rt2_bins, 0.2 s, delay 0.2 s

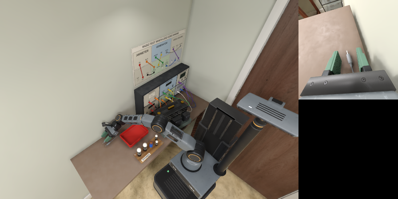R 504 -512 42, 84 3 -54, 4 -100 0, 42. Base. Camera 615 190 1039, -45 -58 -68, -80 60 1

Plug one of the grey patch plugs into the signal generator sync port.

0 128 128 124 127 128 127 188 128 128 128
